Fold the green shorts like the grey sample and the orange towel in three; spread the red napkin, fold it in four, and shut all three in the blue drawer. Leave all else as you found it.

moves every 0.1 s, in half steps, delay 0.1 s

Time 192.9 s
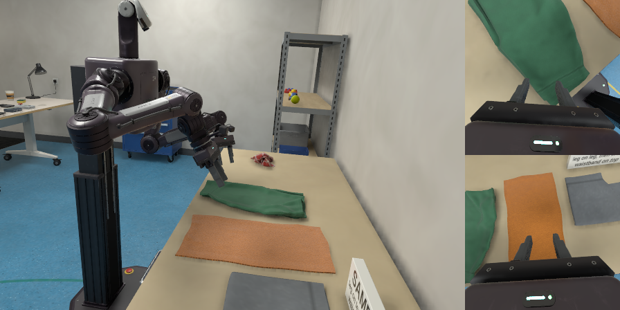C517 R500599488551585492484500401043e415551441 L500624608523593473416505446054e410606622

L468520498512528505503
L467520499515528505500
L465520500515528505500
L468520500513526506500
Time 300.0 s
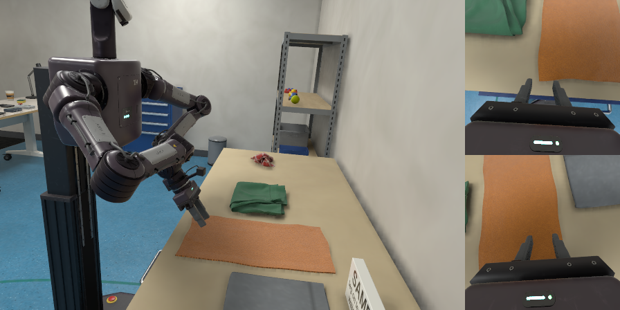C517 R485631480556582492486500401040e441567410 L467639534556583492486500401043e465558614

R432522491e453528483
R432522491e454514476
R432522496e481486472
R440522496e508466479
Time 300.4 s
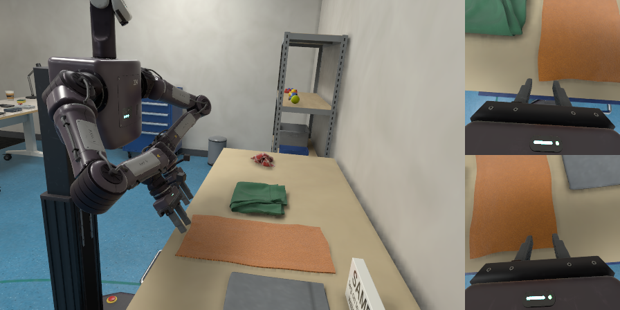C517 R470636477556582492486500401040e431572406 L467639534556583492486500401043e465558614

R463512496
hold
hold
hold
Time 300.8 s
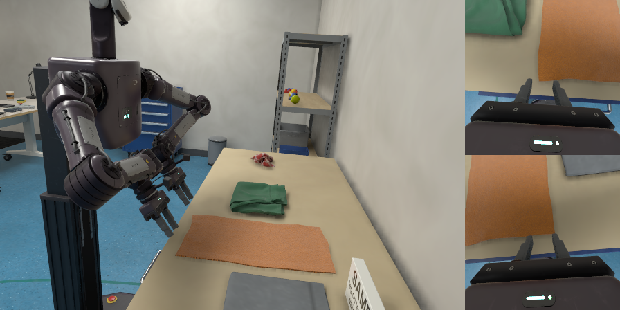C517 R461639477556582492486500401040e432568404 L467639534556583492486500401043e464558614

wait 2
R498500501
hold
R500500500
hold
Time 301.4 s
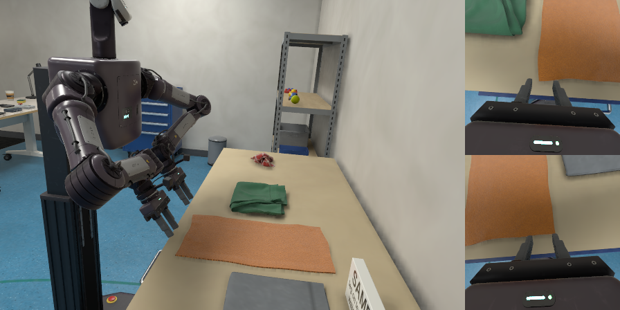C517 R462639477556582492486500401040e432567404 L467639534556583492486500401043e465558614

hold
hold
R507514496500498500497 L510514485500500500497
R517528490500498500496e584420520 L522528471
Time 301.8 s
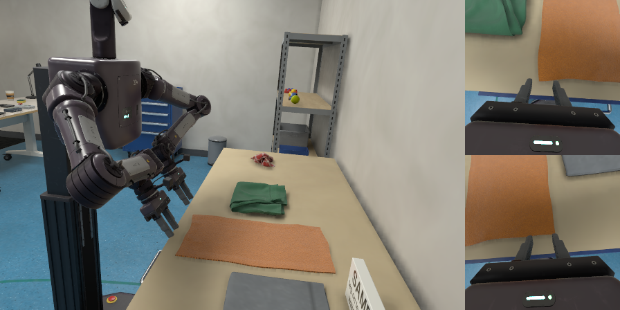C517 R462639477556582492486500401040e433567404 L467639534556583492486500401043e465558614

R526530485e562426519 L523536475
R516530488e540450516 L518532480
R509528492e527468514 L510528485500500500497
R502526496e518486515 L500526493
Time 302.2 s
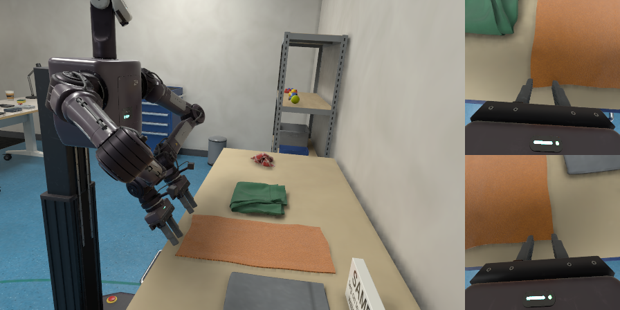C517 R466646474556582492486500401036e447552408 L472646529556583493486500401040e457570614

R500522500 L498522497
R501518502 L500520500
R500512500 L498512501
hold
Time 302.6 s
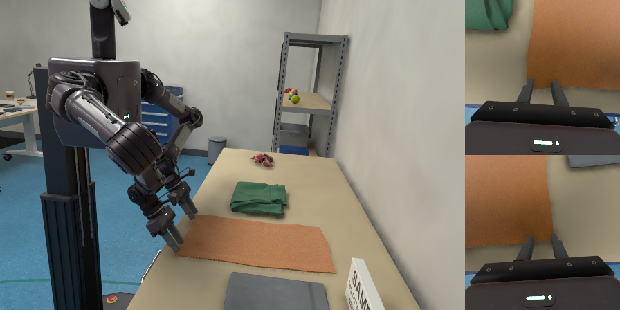C517 R467651474556582492487500401036e451551412 L473651528556583493486500401037e456573613

hold
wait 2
L497500499
R500500500
R500502500 L500500500
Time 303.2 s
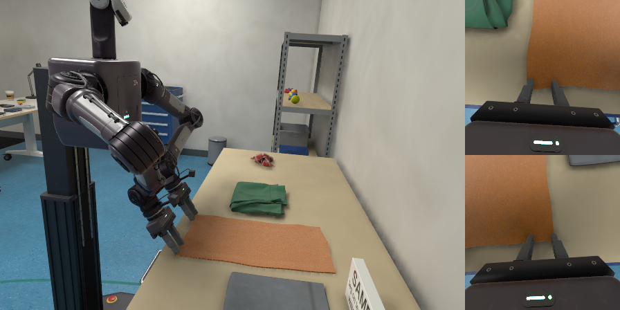C517 R467652474556582493487500401036e452550412 L473652528556583493486500401037e456573612

R500502500 L500502500
R500502500500500500492 L497502499499500498490
R499500503 L496500498499500498490
R500500504500500500490 L498500497500500500490
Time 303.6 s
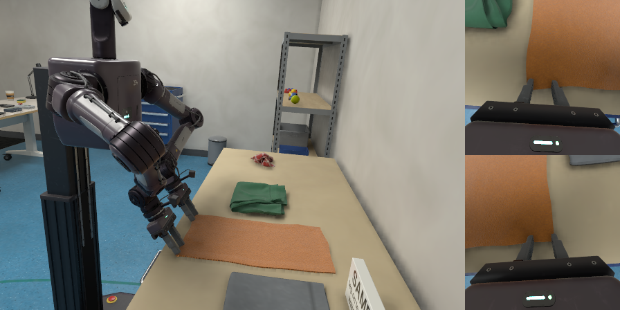C517 R467653474556583492487500401036e452550413 L473652527556582492486500401037e457573612

R500502504500500500490 L497502495
R501502506500500500490 L497500495
R501500506500500500490 L497500495500500500490
R500500504500500500492 L500502496500500500490
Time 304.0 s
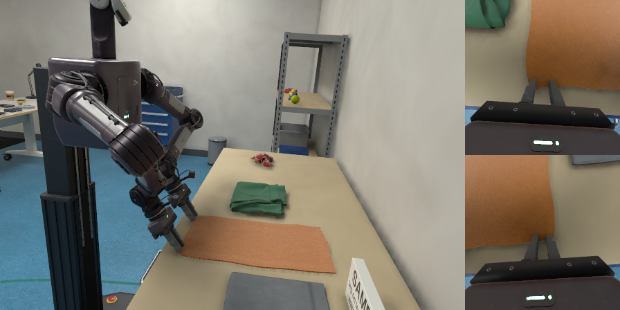C517 R468653475556583493487500401014e452552413 L473653526556583492486500401020e457574611

R500502504 L497502495500500500491
R501502506500500500495 L497502495500500500492
R500502507 L497502495500500500495
L497500495
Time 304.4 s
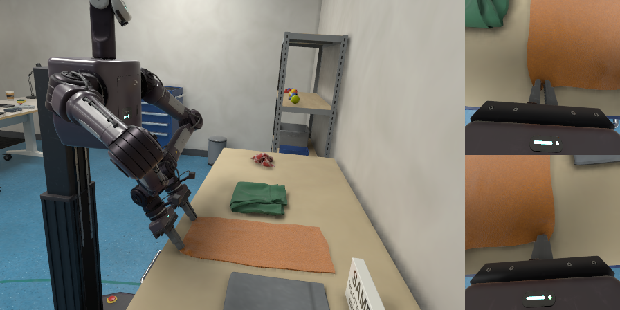C517 R468653476556583492487500401000e451553413 L473653525556583493487500401003e456575611

R499502503 L498502497
hold
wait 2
L497500499
R498498501e490504492 L497498499
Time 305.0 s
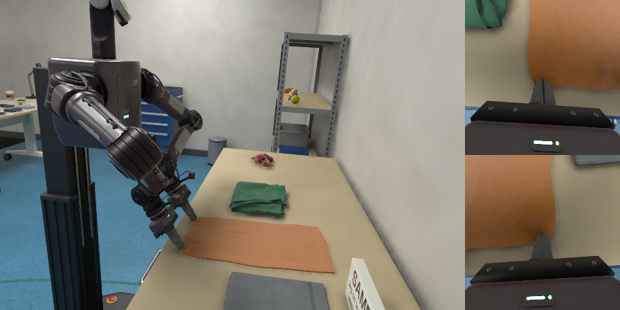C517 R469653476556582492487500401000e451554413 L473653525556583493487500401003e456575610

R498496501e485506486 L500496500
R501488502e481506483 L502486499
R507476500e474506476 L506476499
R513464499e460512468 L512466497
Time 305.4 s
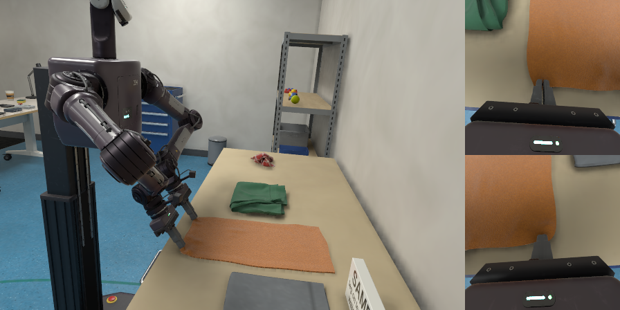C517 R469651477556583492487500401000e448555410 L474651524556583492486500401003e456575611

R515458498e457516470 L513460499
R510472497e474512483 L509472499
Re492504495
hold
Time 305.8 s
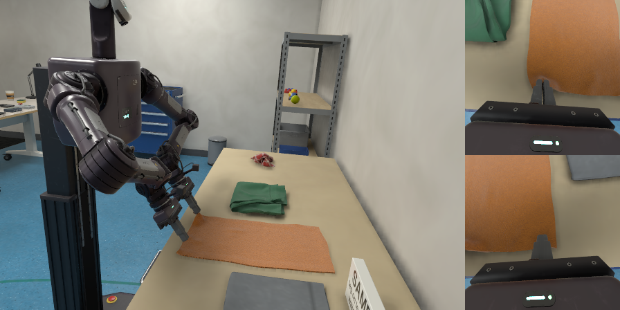C517 R472645476556583493487500401000e440558404 L477645524556583492486500401003e451576614

hold
hold
hold
hold
hold
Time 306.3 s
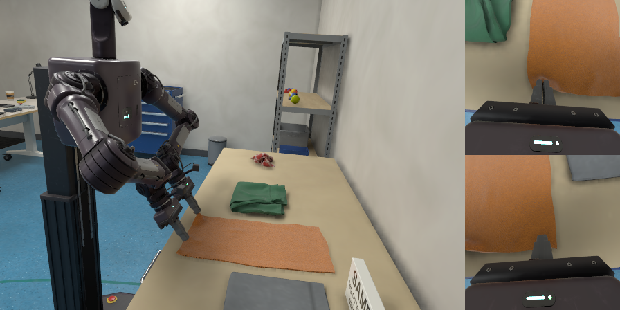C517 R472645476556583492487500401000e440558404 L477645524556583492486500401003e451576614

R496506493501500506523 L497500499
R494512485503502512540
R493514483502502515540
R491516484501500513540
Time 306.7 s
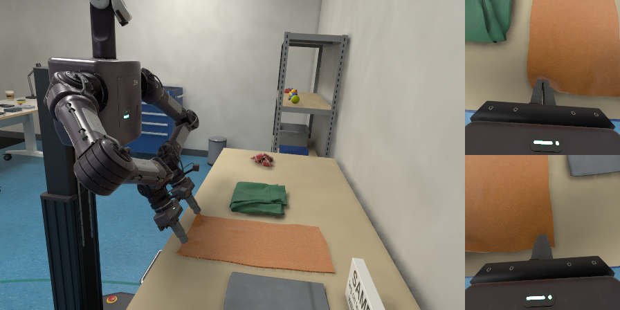C517 R471647474550586493486500401000e438559403 L477645524556583492486500401003e452576614

R493516488500500507540
R493516492499500503529
R494518497
R495516499
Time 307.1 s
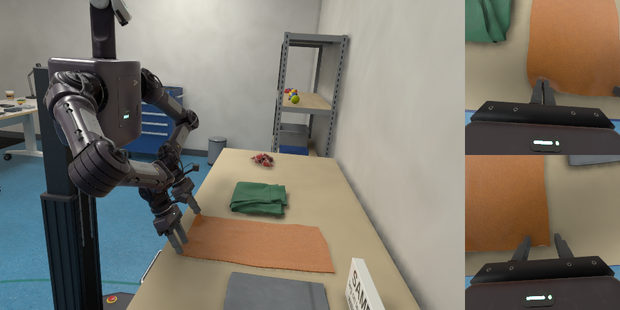C517 R470651472546589493486500401050e436559401 L477645524556583492486500401003e452576614

R497510499
hold
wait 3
R499500498
R500502500
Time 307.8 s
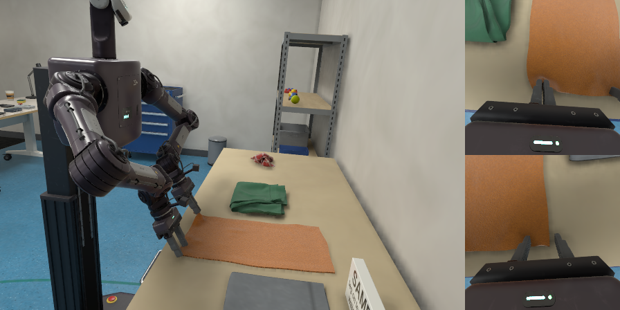C517 R470653472546589493486500401050e436559401 L477645524556583492486500401003e452576614

hold
R498500501500500500490
hold
hold
hold
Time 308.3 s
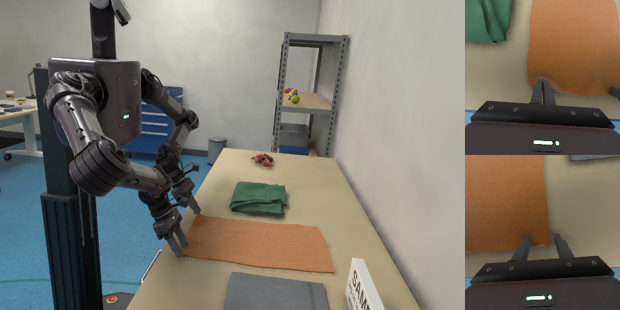C517 R470653471546589493486500401050e436559402 L477645524556583492486500401003e452576614

hold
hold
R499502498500500500490
hold
